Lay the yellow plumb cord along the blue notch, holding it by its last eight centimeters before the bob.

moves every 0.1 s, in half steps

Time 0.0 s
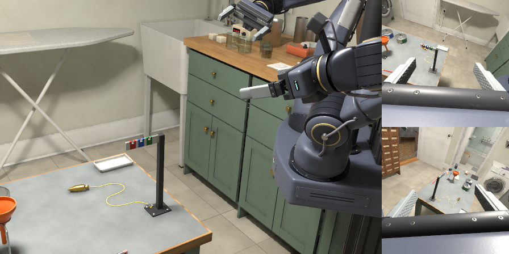C524 R536567574445522419418464545110e642536639 L537568454438540567569488571110e637549460

L500500502500500500460
L495502505500498500460
R500500502 L485508510500496500460
L467518523500492500460
L451530541500488498460
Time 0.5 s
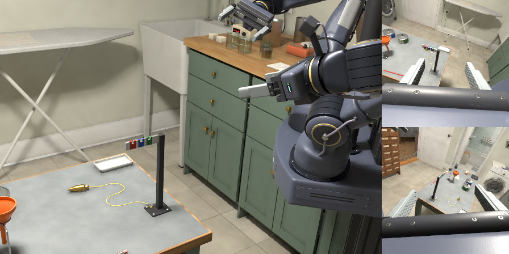C524 R536567574445522419418464545110e642536639 L532570457435540565566488574069e637548460

L438536559500480498460
L432538574502476498464e497484523
L431540582501474496500e495482521
L433538586501474496500
L435536588499472496500
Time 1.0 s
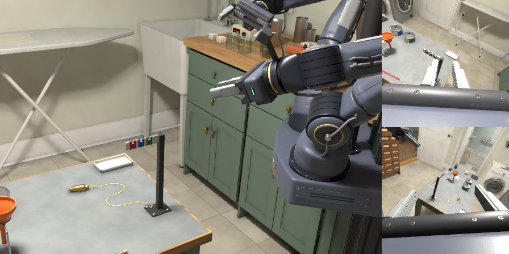C524 R536567574445522419418464545110e642536639 L515580477425542551550486586025e634543465

L438538589499472496500
L439538587499472496500
L439542585499472494500
L439546583499472494500
L439548581499474494500
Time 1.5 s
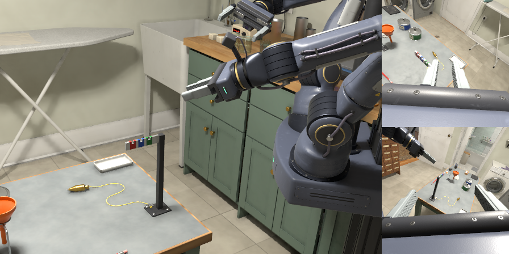C524 R536567575445522419418464545110e642536639 L499591498417546531527485595025e621534468

L437552581499474494500
L434554576499474494500
L433560570497476494500
L432564564497476494500
L432570560497476492500
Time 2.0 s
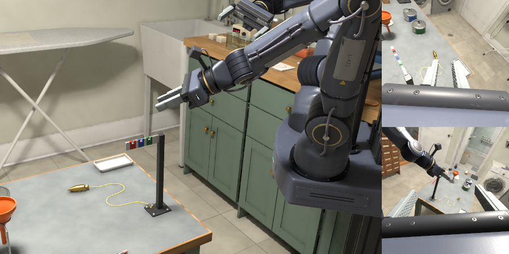C524 R536567575445522419418464545110e642536639 L482607516415552511505486599025e585526475

L430572552497478492500
L429576544495478493500
L430580536495478493500
L429586528495478493500
L430588520495478493500
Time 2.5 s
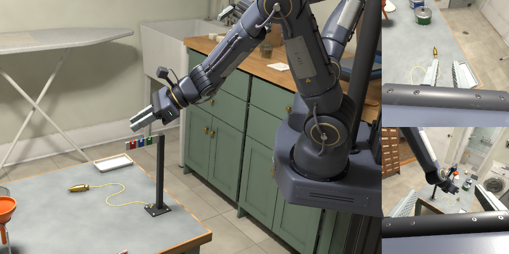C524 R536567575445522419418464545110e642536639 L464628526419558493484491598025e550532494

L433590509495480493500
L434590501495480491500
L436592489493480491500
L439592482493480493500
L444588475495484495500
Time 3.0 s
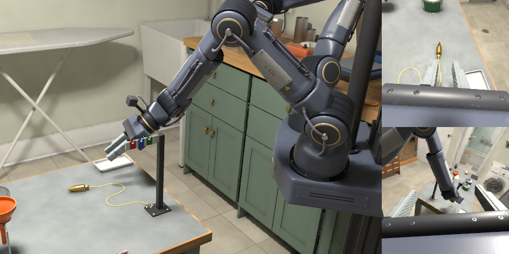C524 R536567575445522419418464545110e643536639 L447652525426563475467498594025e528549509

L451582470497488496500
L465562468498494498500
L480540474
L492518485500500500500
hold
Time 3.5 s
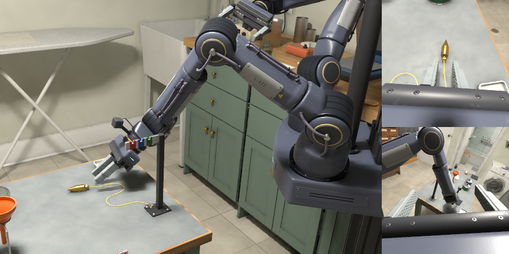C524 R536567575445522419418464545110e643536639 L441664519429564471463500593025e519562511

hold
hold
hold
hold
L502496498
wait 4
L500502500
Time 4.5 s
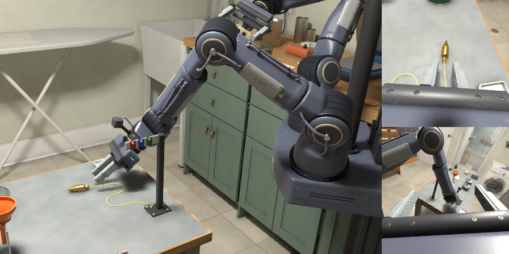C524 R536567575445522419418464545110e643536639 L441664519429564471463500593025e519561510

L498506500
L498508498
L498508498
L498510498
L500510498
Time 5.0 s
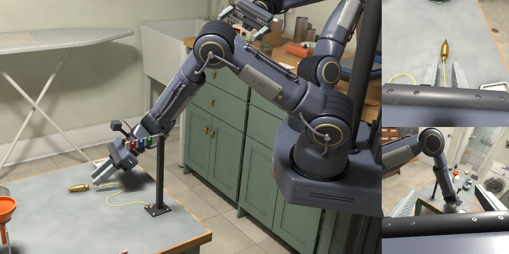C524 R536567575445522419418464545110e643536639 L440666519429564471463500593025e518563511

L500510498
L500510498
L502510498
L502510498
L502508500
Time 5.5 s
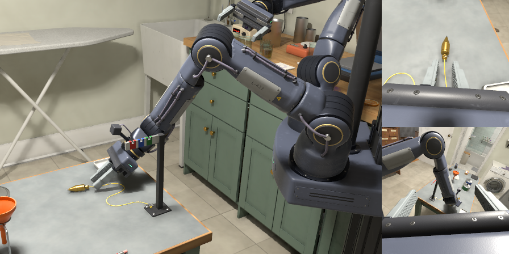C524 R536567575445522419418464545110e643536639 L439669519429564471463500593025e517566511

L500508500
L500504500
L502504500
hold
L502498500
hold
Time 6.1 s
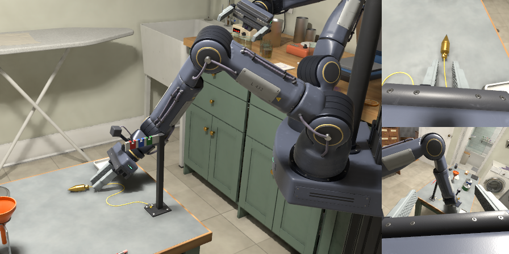C524 R536567575445522419418464545110e643536639 L439670519428564471463500593025e516567511

hold
hold
hold
hold
L502498498500500500474
L502500498
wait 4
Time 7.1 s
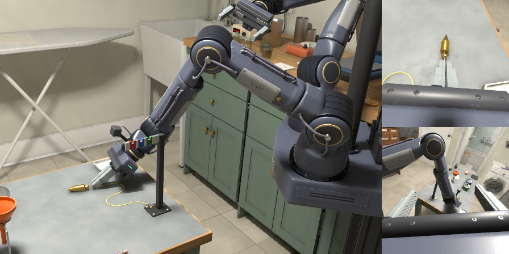C524 R536567575445522419418464545110e643536639 L439670519429564471463500593001e516567511

hold
hold
L500498498
L500492498
L498480498
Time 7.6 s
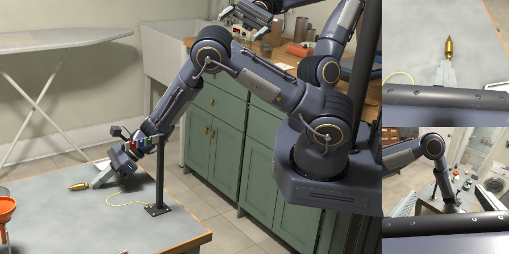C524 R536567575445522419418464545110e643536639 L439670519429564471463500593000e516566511

L494462497
L489452495502500500500
L478444489508500499500
L468446484514500500500
L457452478518500500500
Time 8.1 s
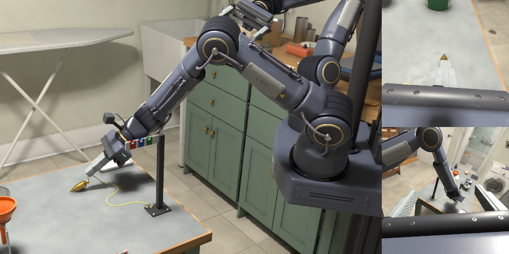C524 R536567575445522419418464545110e643536639 L435658517429565474463496593000e520560506

L453462478520500497500
L453468478520500497500
L457472480520500499500
L463466483518500500500
L470450484520500499500
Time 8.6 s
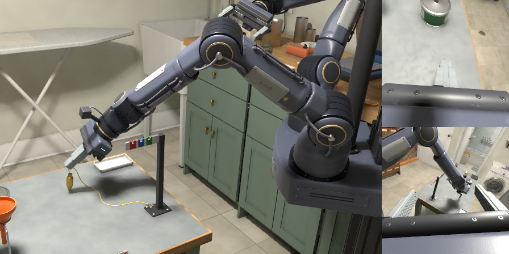C524 R536567575445522419418464545110e643536639 L424651512430570485462482591000e520559497

L486432488524500499500
L502416488528500498500
L522404485532500498500
L542404480534500497500
L555408476534500497500
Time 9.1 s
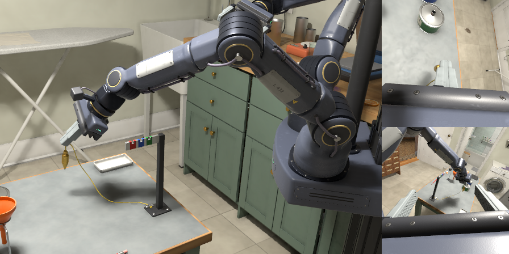C524 R536567575445522419418464545110e643536639 L425630508432573504461460583000e530552479

L565414477534500497500
L574416478536500495500
L578418479538500495500
L578422477538500495500
L581426473536500495500e592490433
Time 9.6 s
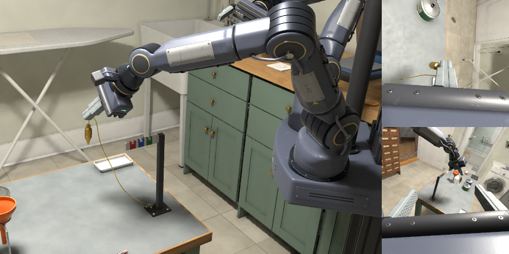C524 R536567575446522419418464545110e642536639 L443608502434570526459437566000e551543460

L584434466536500495500
L585442458536500495500
L578460453534500497500
L570472452530500496500
L558484454524500497500
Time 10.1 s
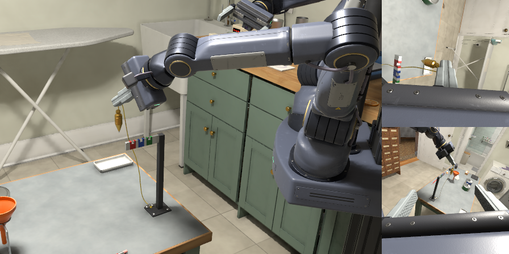C524 R536567575446522419418464545110e642536639 L462596491436562544457422546000e574544446

L547488459518502498500
L532494471512500498500e535538459
L522498483506500499500e520528473
L511500494
hold
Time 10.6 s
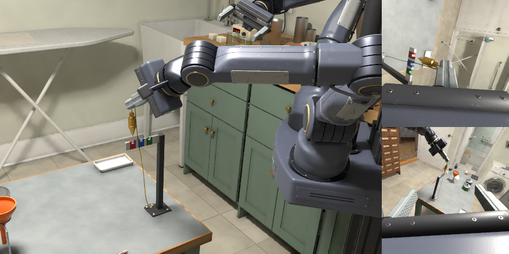C524 R536567574445522419418464545110e642536639 L469594485436559550456419539000e583552438

hold
L502498500
hold
hold
hold
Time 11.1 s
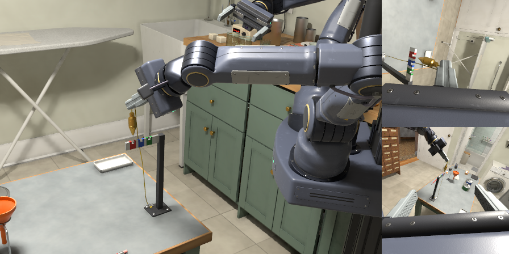C524 R536567574445522419418464545110e642536639 L469594485436559550456419539000e583552438

hold
hold
hold
hold
hold
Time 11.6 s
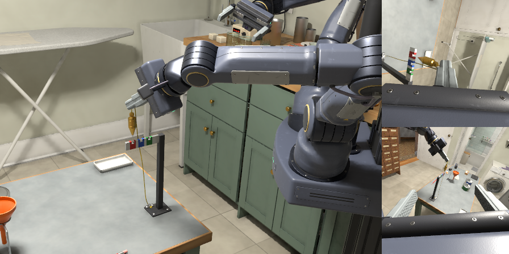C524 R536567574445522419418464545110e642536639 L469594485436559550456419539000e583552438

hold
hold
hold
hold
hold
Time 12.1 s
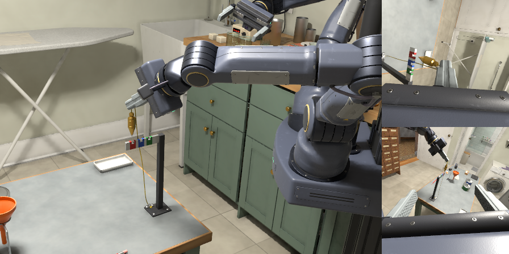C524 R536567574445522419418464545110e642536639 L469594485436559550456419539000e583552438

hold
hold
hold
hold
hold
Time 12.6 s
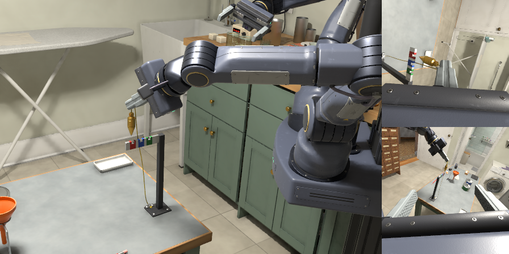C524 R536567574445522419418464545110e642536639 L469594485436559550456419539000e583552438

hold
hold
hold
hold
hold
